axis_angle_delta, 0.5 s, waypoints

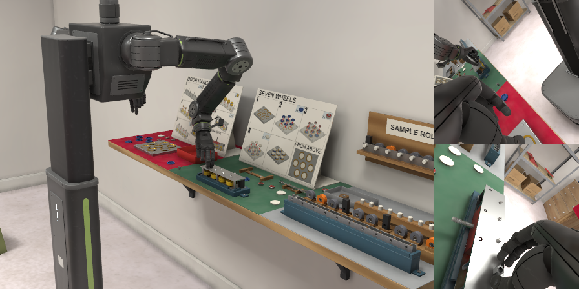R 345 -134 67, 0 1 -100, -41 -91 -1, 18, tips 13 24 104, 20 55 105, 5 55 105, -9 34 56, -18 33 50. L 313 357 180, 0 0 -100, 14 99 0, 18, tips 13 -18 104, 13 -61 106, 6 -37 62, -8 -34 55, -18 -33 50. Base. Camera -703 -1614 640, 57 78 -27, 81 -59 1

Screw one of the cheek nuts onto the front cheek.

right position: 0.1 0.0 -0.1; rotation: -0.03 0.01 1.00 7.1; thumb: 0.0 0.0 0.0; index: 0.0 0.1 0.0; middle: 0.0 0.0 0.0; ring: 0.0 0.0 0.0; little: 0.0 0.0 0.0
left position: 0.0 0.0 0.0; rotation: 0.95 -0.26 0.19 0.1; gripper: 1.8; thumb: 0.0 0.0 0.0; index: 0.0 0.0 0.0; middle: 0.0 0.0 0.0; ring: 0.0 0.0 -0.1; little: 0.0 0.0 0.0
base: 0.0 0.0 0.0
